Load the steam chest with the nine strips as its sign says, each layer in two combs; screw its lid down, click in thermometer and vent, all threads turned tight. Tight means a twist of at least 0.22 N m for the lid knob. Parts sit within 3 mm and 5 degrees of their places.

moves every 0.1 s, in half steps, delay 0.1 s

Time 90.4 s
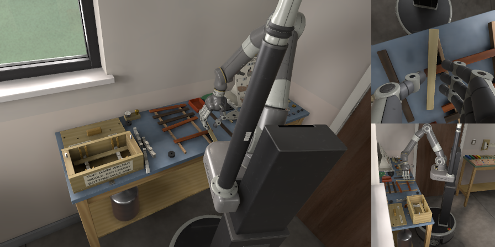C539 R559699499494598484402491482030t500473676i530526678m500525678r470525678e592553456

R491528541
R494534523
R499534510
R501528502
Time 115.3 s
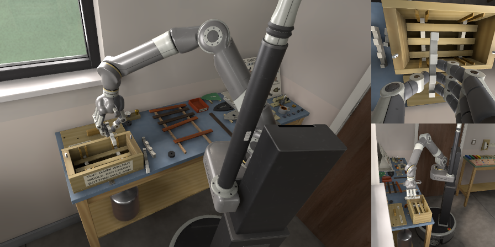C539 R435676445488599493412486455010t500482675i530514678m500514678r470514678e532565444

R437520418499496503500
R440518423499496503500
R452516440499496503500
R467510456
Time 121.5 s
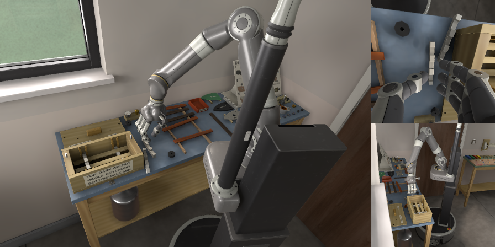C539 R480694460487599491415484449019t500478676i530520678m500520678r470520678e556556451

hold
hold
hold
hold
R499514498500498500500t500497500i500503500m500504500r500504500
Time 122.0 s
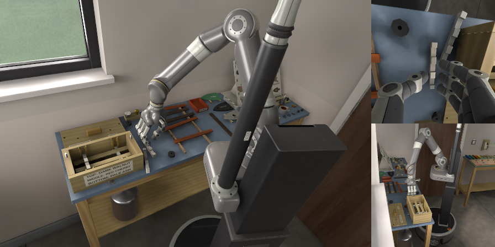C539 R480697460487599492415484449019t500478676i530520678m500520678r470520678e556556452

R501528497
R502532499t500497500m500503500r500503500
R500530500
R500528500
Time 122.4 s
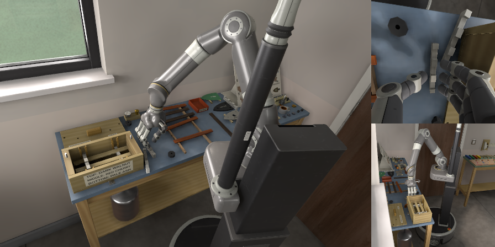C539 R480701460487599492416484448025t500475676i530523678m500523678r470523678e553558454

R500524500
R500520500
R500514500
R500512500
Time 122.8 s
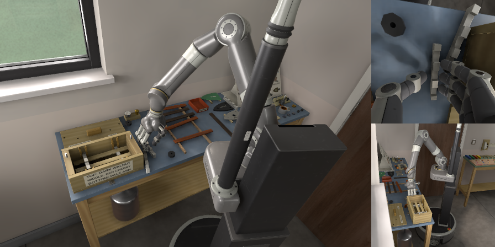C539 R480707460487599492416484448026t500474676i530523678m500523678r470523678e550561456

R499510498
R499506498i500501500
R500504500
hold
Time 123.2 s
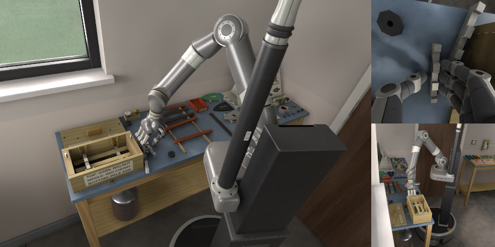C539 R480709460487599492416484448026t500474676i530523678m500523678r470523678e549562456

hold
Rt500504500i500496500m500496500r500495500
hold
Rt500504500i500496500m500496500r500495500
Rt500504500i500495500m500496500r500495500
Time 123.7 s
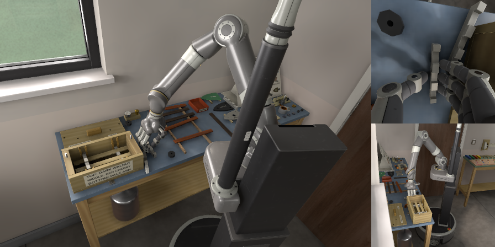C539 R480709460487599492416484448020t500477675i530520678m500520678r470520678e549562457

Rt500504500m500496500r500495500
Ri500495500m500496500r500495500
Rt500504501i500495500m500495500r500494500
Rt500499500i500501500m500496500r500499499
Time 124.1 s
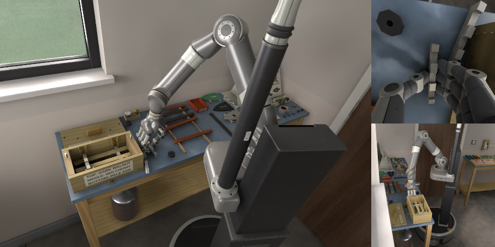C539 R480709460487599492416485448013t500480676i530516678m500516678r470515679e549562456

Ri500501500m500495500r500500499
Rt500504499i500497499m500499500r500497499
Rt500509497i500494498m500497498r500494498
Rt500514495i500492497m500495497r500491497
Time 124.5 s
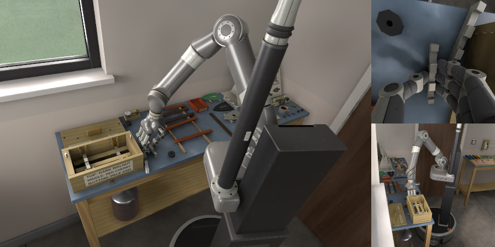C539 R480709460487599492416485448011t500480676i530515678m500514679r470514678e549562456

R502496499m500494497
R502488499t500513495
R500478500i500493498
R500466500
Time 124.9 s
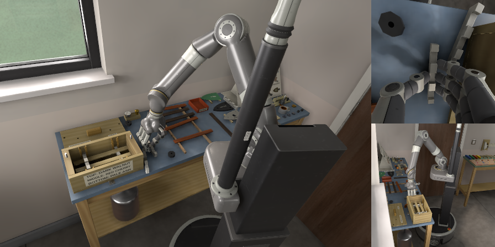C539 R480707460487599492416484448010t500482676i530514678m500514678r470513678e550562456

R500458500
R500458500
R500468500
R500486500
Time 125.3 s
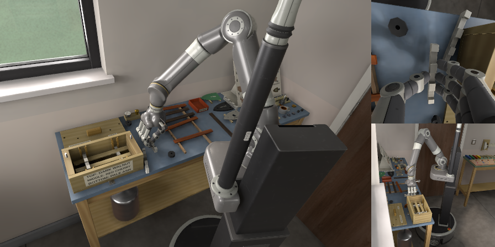C539 R480699460487599492416484448010t500482676i530514678m500514678r470513678e554557453

hold
hold
R500476500
R500452500500502500500
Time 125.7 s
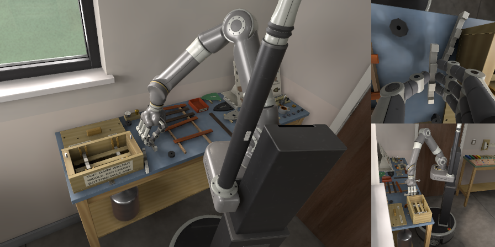C539 R480698460487599492416484448010t500482676i530514678m500514678r470513678e555557452

R499436494499512498500
R497434486498524496500
R492446481497530495500
R491464480497534495500
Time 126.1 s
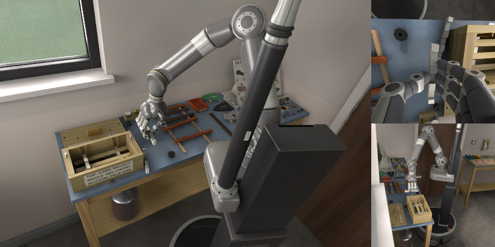C539 R480684458487599493410485459010t500482676i530514678m500514678r470513678e560551445

R492478481499536494500
R493486479498538492500
R492490477497536495500
R493492479497536495500
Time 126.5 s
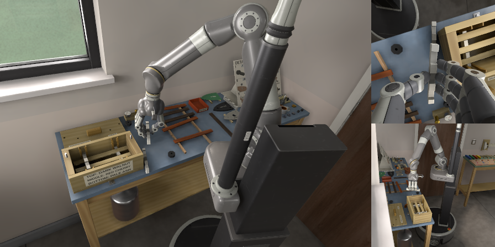C539 R478679453490599494402490486010t500482676i530514678m500514678r470513678e559548438

R494496480499536494500
R493498479500536496500
R493500479500536496500
R493500479500536496500r500493498
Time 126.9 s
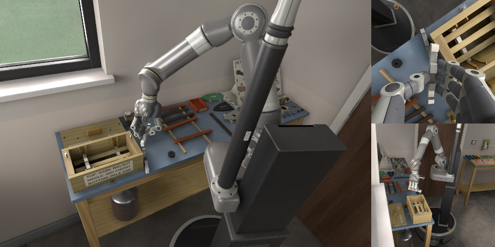C539 R476679448492600496401493514010t500482676i530514678m500514678r470513678e556547434

R494500480500536496500
R492500481500536496500
R491502484500536496500
R491502482500536496500
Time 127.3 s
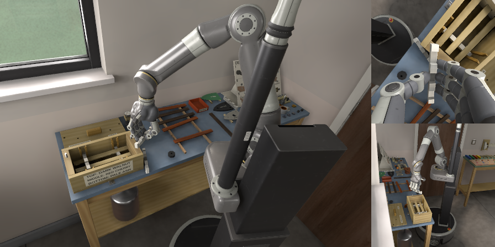C539 R475679444495600497410497544010t500482676i530514678m500514678r470514678e553547430

R491502484501536497500
R490502485501536497500
R488500486501536497500
R489502488503536496500
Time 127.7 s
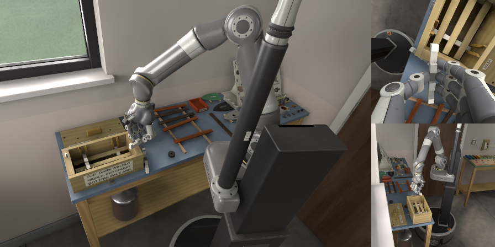C539 R473679441497600498423499564010t500482676i530514678m500514678r470514678e550548428

R489502488503538496500
R487502489501538497500
R486502491501536497500
R486502491503536496500
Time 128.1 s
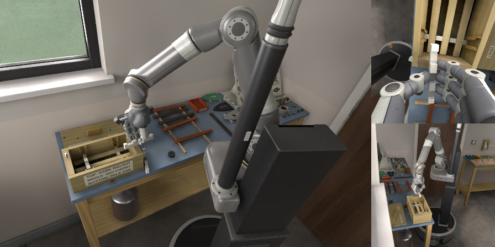C539 R470680438500600500445500583010t500482676i530514678m500514678r470514678e547549426

R486500491504536498500
R486500491504536498500
R485502492504536498500
R486502494504536498500
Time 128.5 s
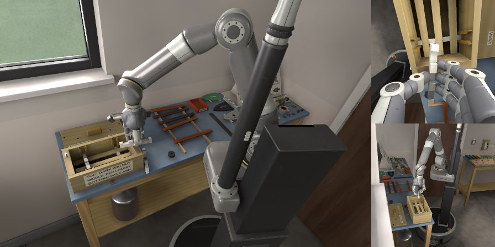C539 R467680437502600502470499595010t500482676i530514678m500514678r470514678e543550424

R486502494503536496500
R484500495504536498500
R484502495504536498500
R484502495504536498500
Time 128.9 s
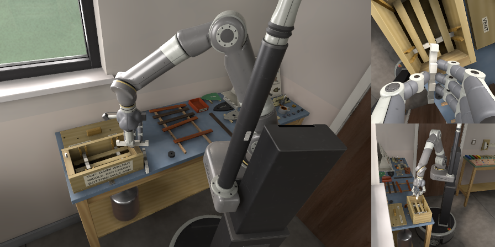C539 R463681436505600504498497600010t500482676i530514678m500514678r470514678e539552422

R484502495504536500500
R483502498504536500500
R485502497504536500500
R483502498506536499500
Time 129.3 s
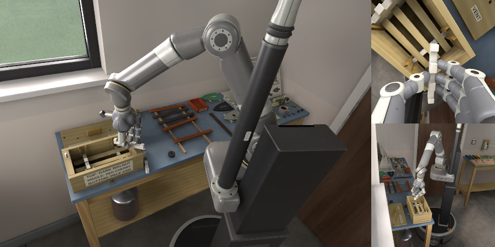C539 R460681435507600505526493596010t500482676i530514678m500514678r470514678e534554419

R483500498506536499500
R481502499504536500500
R482502501504536500500
R481502499506536499500
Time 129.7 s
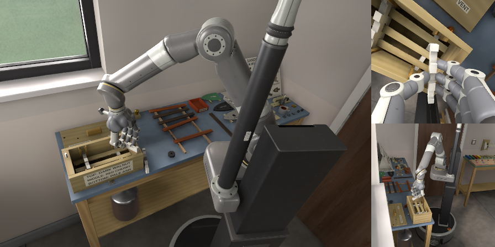C539 R455682435510599507554489583010t500482676i530514678m500514678r470514678e529557416

R481502499506536499500
R481502499506536499500
R482500501507536501500
R482500501507534501500
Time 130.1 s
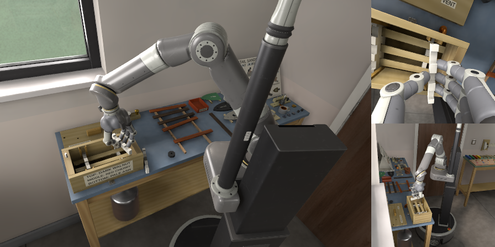C539 R452682434512599508573485567010t500482676i530514678m500514678r470514678e525560414

R486502499504528500500
R488502499504520500500
R494500501503510501500
hold
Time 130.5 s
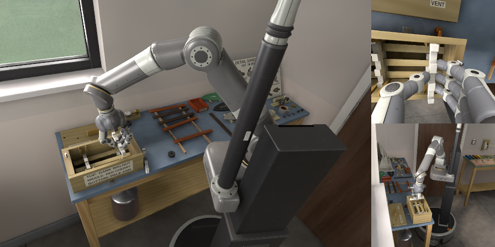C539 R448682435514599509584483551010t500482676i530514678m500514678r470514678e522562412

R503500501500500500500i500492497
hold
hold
R502506499
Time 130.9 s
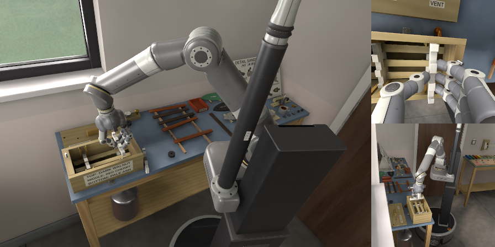C539 R449682435514599509584483551010t500482676i530514678m500514678r470514678e522563412

R502512499
R502516499
R500516500
R500510500
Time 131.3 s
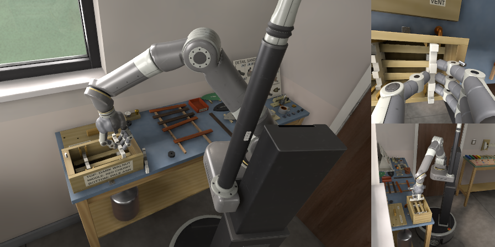C539 R449685434514599509584483551010t500482676i530514678m500514678r470514678e521563412

hold
hold
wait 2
R500520500
R502540499
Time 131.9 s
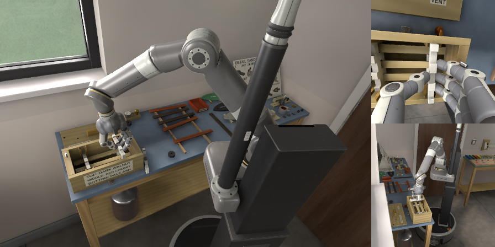C539 R449686434514599509584483551010t500482676i530514678m500514678r470514678e520564412

R500550500
R500550500
R502540499498500501500
R502526499
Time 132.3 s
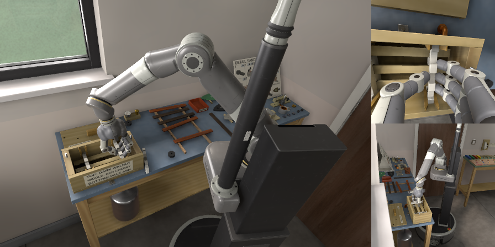C539 R449696434514599509584483551010t500482676i530514678m500514678r470513678e516568413

R500512500
hold
hold
hold
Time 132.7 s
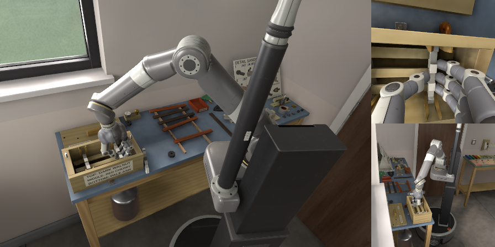C539 R449700434514599509584484551010t500482676i530514678m500514678r470513678e515570413

Rt500507498i500496499m500497499r500497499
Rt500501500i500499500m500499500r500499500
Rt500498500i500502500m500502500r500502500
Rt500497500i500503500m500503500r500503500
Rt500497500i500503500m500504500r500504500
Ri500502500
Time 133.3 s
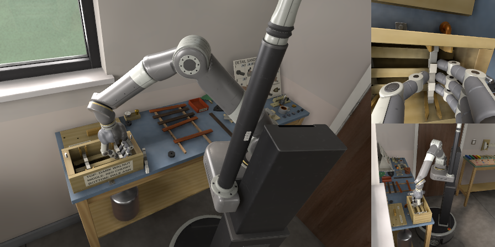C539 R449700434514599509584484551013t500479676i530516678m500516678r470515679e515570413

Rt500500499i500503500r500504500
Rm500502500
Rt500500499
Rt500500501
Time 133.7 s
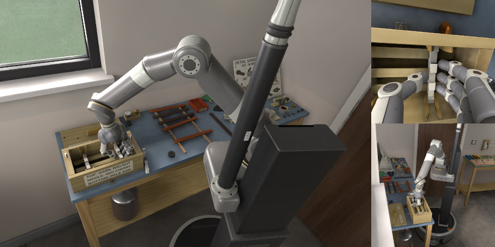C539 R449700434514599509584484551018t500478675i530520678m500519678r470520679e515570413

Rt500499501
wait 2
R501476502
R501452502
R502436499
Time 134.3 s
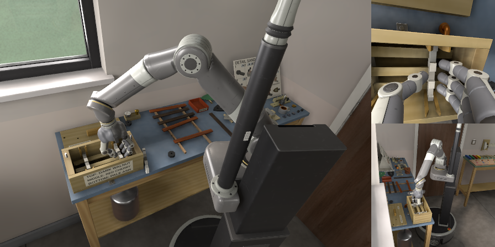C539 R449696434514599509584484551019t500478676i530520678m500520678r470520679e516569413

R502428499
R503416501
R510412506499496498500
R534438520497482499500
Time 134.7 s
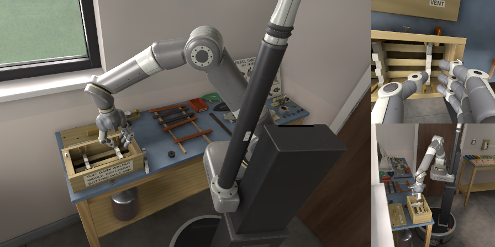C539 R449679434513599509584484552019t500478676i530520678m500520678r470520679e523562412

R559474534496468500500
R571500539496462500500
R571512539496462502500
R569520540496462502500
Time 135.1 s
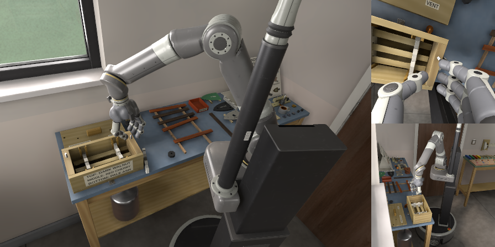C539 R462674442511599509570486570019t500478676i530520678m500520678r470520679e534554414

R569522540497462499500
R569522540497464499500
R569524540498464501500
R571524539498462501500
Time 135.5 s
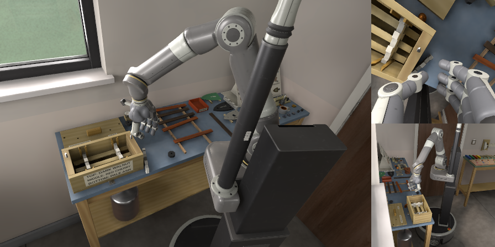C539 R479680452507599509544489589019t500478676i530520678m500520678r470520679e545548419

R570522537498462501500
R568522538498462501500
R569524540498462501500
R572524541498462501500
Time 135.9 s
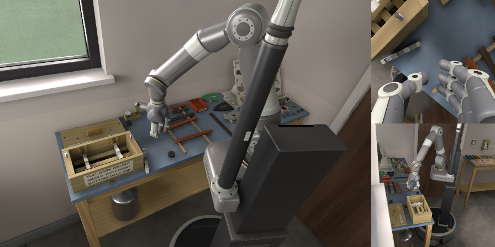C539 R492685459503599510519490598019t500478676i530520678m500520678r470520679e551546421

R571522539500462500500
R571522539500462500500
R569524540501462502500
R569524540501464502500
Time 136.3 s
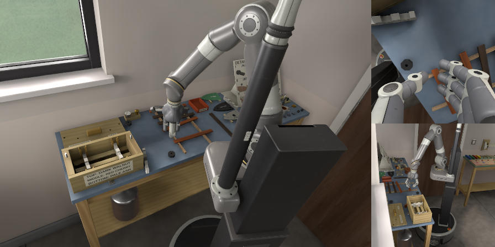C539 R508690468500600509490491599019t500478676i530520678m500520678r470520679e558544425

R568522538500464500500
R567522536503464501500
R563522537503464501500
R552516529502470499500
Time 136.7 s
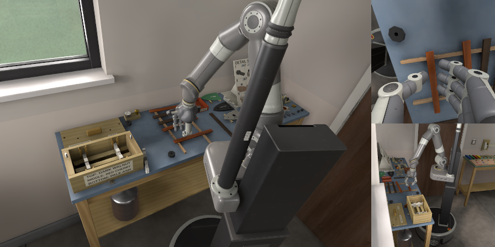C539 R524696477495599510460489591019t500478676i530520678m500520678r470520679e565544432

R539512522502480499500
R520506512500490500500
R506502503
hold
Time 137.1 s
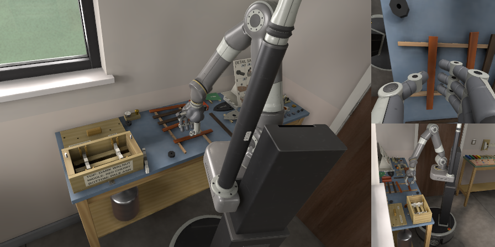C539 R529698480494599509451489587019t500478676i530520678m500520678r470520679e568544435

hold
R519510510t500497500i500504500m500504500r500504500
R536522521t500495500i500506500m500506500r500505500
R537532523
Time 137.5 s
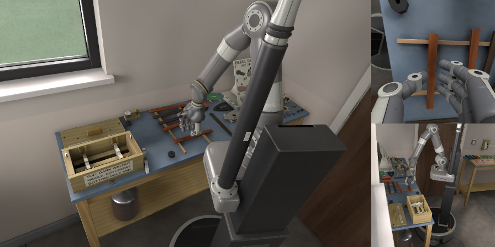C539 R532699481495599510452489587022t500477676i530522678m500521678r470522679e568545436

R529538516
R515540508
R504534503
R500518500
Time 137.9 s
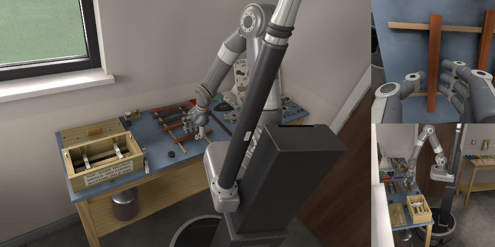C539 R537707485495599509452489587030t500473676i530526678m500526678r470525679e566549444

R500506500
hold
Rt500499500
Rt500505500i500495500m500496500r500494500
Ri500494500m500495500
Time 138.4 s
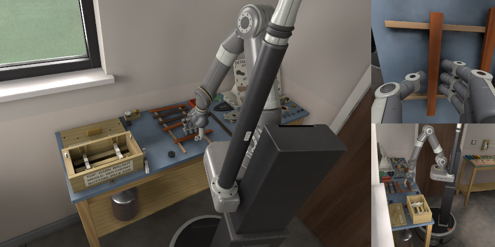C539 R537709485495599509452489587030t500473676i530526678m500526678r470525679e565550446

Rm500495500r500494500
Rt500505500i500494500m500495500r500493500
Rt500501500i500494500m500495500r500493500
Ri500499500m500495500r500499499
